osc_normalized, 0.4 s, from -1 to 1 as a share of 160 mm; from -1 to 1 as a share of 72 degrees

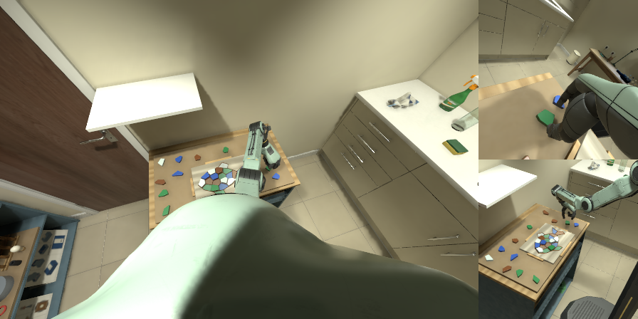R 560 -284 80, 0 1 -100, -83 -56 -1, 29, tips 19 23 148, 20 90 150, 8 53 89, -13 48 80. Base. Camera 98 -13 936, 52 -9 -85, -17 -99 0

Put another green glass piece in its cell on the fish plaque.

[-0.001, -0.033, -0.060, 0.000, 0.002, -0.005, 0.49, 0.000, 0.000, 0.000, 0.000, 0.000, 0.000, 0.000, 0.000, 0.000, 0.000, 0.000, 0.000, 0.000, 0.000, 0.000]
